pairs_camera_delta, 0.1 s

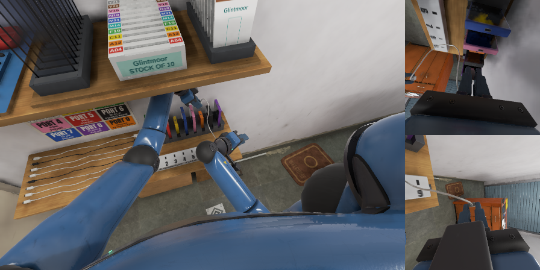R 170 16 743, 69 -18 70, 46 -64 -62, 15. L -20 -142 814, 47 33 82, -28 -83 49, 11. Base. Camera 839, 0 -52 -86

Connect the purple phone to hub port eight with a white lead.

R: position x=-1 y=+1 z=-1 rotation rx=+0.1 ry=+0.1 rz=+0.0 grip=-15 | L: position x=-1 y=+1 z=-1 rotation rx=+0.1 ry=+0.1 rz=-0.1 grip=-10 | base forward=+0 left=-24 turn_left=+0.0
